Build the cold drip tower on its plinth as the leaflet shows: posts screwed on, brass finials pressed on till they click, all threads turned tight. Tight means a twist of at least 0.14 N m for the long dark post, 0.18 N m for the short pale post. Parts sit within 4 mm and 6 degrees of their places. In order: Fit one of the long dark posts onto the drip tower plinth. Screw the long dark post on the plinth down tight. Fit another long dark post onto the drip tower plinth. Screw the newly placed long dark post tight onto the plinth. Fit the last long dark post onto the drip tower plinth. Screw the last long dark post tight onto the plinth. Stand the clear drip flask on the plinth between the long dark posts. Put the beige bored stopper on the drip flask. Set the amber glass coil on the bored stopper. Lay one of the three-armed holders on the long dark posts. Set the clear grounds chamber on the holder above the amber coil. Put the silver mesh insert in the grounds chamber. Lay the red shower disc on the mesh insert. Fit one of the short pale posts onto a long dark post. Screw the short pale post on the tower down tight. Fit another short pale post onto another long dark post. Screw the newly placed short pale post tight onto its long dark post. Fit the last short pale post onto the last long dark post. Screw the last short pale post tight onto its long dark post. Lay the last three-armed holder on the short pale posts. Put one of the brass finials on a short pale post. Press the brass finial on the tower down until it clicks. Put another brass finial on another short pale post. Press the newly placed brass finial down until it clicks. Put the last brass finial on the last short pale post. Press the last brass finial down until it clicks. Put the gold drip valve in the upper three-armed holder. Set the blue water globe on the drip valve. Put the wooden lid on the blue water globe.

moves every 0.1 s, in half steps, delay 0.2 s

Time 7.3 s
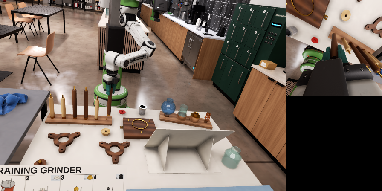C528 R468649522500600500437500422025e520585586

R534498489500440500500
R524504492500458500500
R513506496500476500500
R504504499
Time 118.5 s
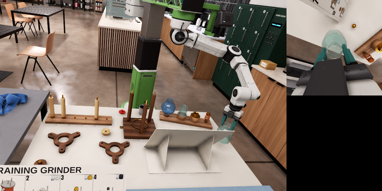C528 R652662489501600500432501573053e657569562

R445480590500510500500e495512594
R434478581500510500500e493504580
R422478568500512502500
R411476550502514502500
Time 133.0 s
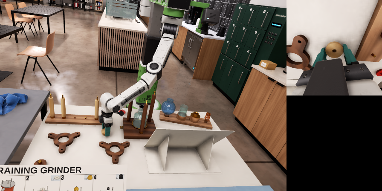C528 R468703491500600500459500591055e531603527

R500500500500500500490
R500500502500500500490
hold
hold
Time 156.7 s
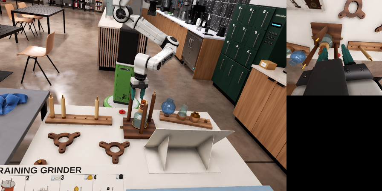C528 R508640497500600500410500456047e552571566

R448562431498414500500e435554441
R453572438498420500500e433552449
R459582443498430500500
R464590450498440500500
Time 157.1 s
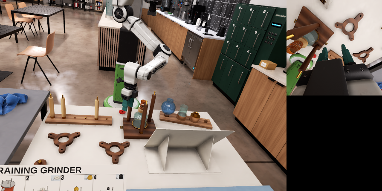C528 R496650481500600501457501410047e539582551

R470596459498450500500
R478600470498462500500e441534476
R485600477498472500500e447528479
R492588485496484499500e454524484
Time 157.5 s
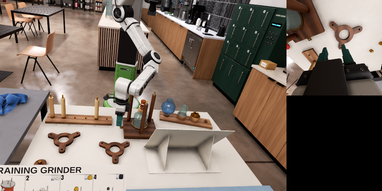C528 R488669471500600501501501400047e524593542

R495574491496492499500
R501550496
R500530498
R502512498
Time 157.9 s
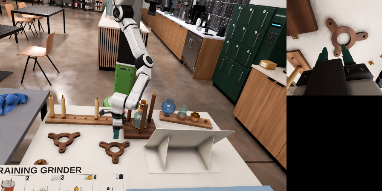C528 R485688467500600501516501401047e514598538

hold
R502500500
hold
hold
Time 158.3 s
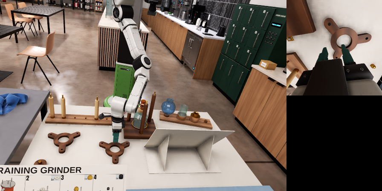C528 R485692467500600500516500401047e511599538

R500514500
R500530500
R500544502
R500550502
R500542502
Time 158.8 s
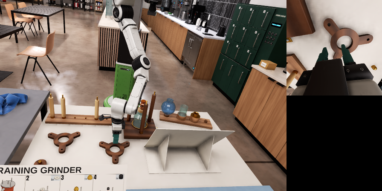C528 R486696467500600500516500401047e509600537

R500526500500500498500
R500512500
R498504500500500500500
hold
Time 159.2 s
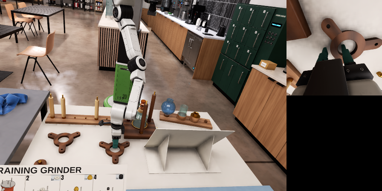C528 R486704467500600500516500401047e503601535

R500498500500500500460
R500498500500500500460
R500500500500500500460
hold
R500500502500500500460
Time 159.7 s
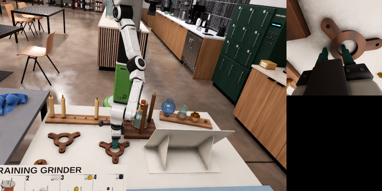C528 R485705467500600500516500401047e503601535

R500498500500500500467
hold
hold
hold
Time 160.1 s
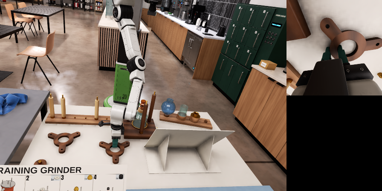C528 R485705467500600500516500401026e503601535

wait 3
R500484500
R500466500
R505438505500506500500e551488520
R509416509500516500500e565482525
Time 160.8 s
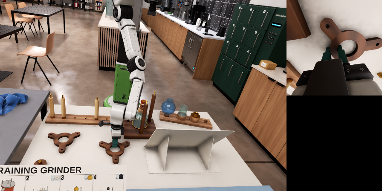C528 R485704467500600501516500401026e503601535

R516404517500530500500e572478532
R520402526502542500500e572474534
R529402533502552500500e574466532
R533404536502560500500e572458532
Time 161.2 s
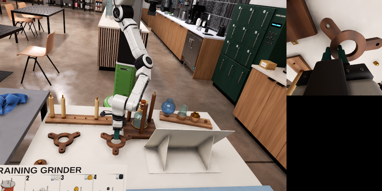C528 R487688469501600500504499400026e516598541

R534406540502566500500e570454532
R536408542502570500500e568448533
R537412545502574500500e566442533
R539412547500578500500e563438535
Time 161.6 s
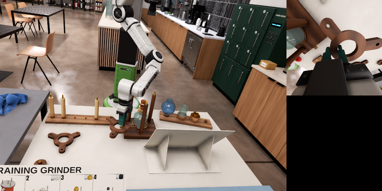C528 R494667476500600500462500407026e532590548

R541414549500580500500e561434538
R543416549502582500500
R543420549502586500500
R544424552502588500500
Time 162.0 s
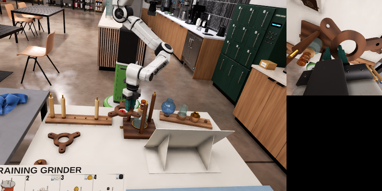C528 R502649486500600499419500442026e546577556

R543434547500582500500e539436547
R538450543500574500500e531442544
R531470535500562500500e522458538
R524486528500548500500e513476531
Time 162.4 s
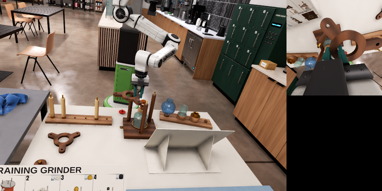C528 R511633497500600499400500500026e556563566

R515502519500530500500e505490517
R509512509500514500500
R502510502
hold
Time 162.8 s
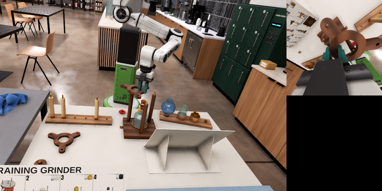C528 R516630503500600499407500536026e559557573

hold
hold
hold
R513500508
R528504517502502500500
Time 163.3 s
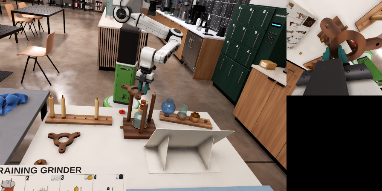C528 R517631503500600499407500538026e559557573

R545506525
R554508529
R550510528
R537512522
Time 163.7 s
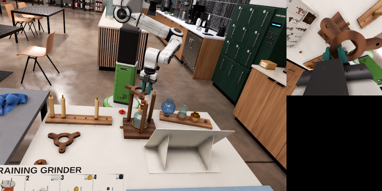C528 R524632507500600500408500539026e560557578

R520516511
R509520506
R502522502
R500522500500502500500
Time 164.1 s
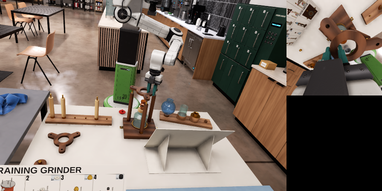C528 R531636511500600500408500539026e561557585

R500522500
R500522500
R500520500e499504496
R498516500
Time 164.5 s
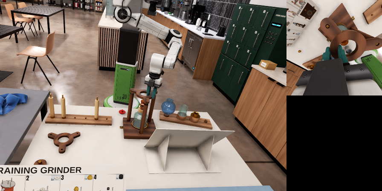C528 R531641511500600500408500539026e560560585

R500508500
hold
hold
R500502500500500500516
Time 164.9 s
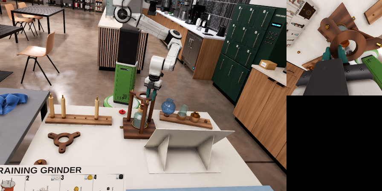C528 R531644511500600500408500539026e559561585

hold
hold
hold
hold
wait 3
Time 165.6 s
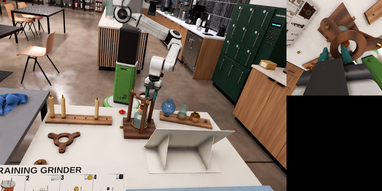C528 R531644511500600500408500539042e559562585

R500482502500498500500
R505464505500496500500
R522442514500488500500
R540430527500476500540
R564440543500462500540
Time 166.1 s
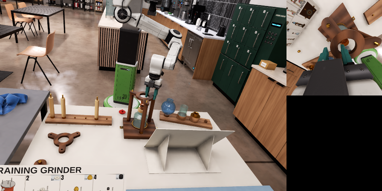C528 R531640511500600500408500538042e560560586

R580464554502452500540
R590488559502446500540e496488574
R591506561500446500540e491498569
R591520561500446500537e487506565
